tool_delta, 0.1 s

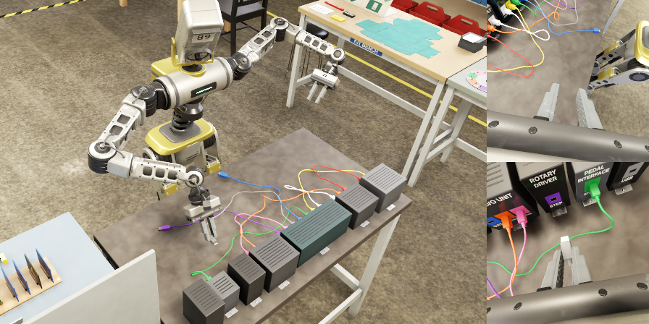R -18 1188 1007, 30 86 -41, -81 0 -58, 15. L 378 1062 1673, -44 70 -56, -78 1 63, 29. Base. Camera 1289, 5 65 76, 100 -8 0

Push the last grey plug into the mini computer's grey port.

R521558514502501495485 B500500500
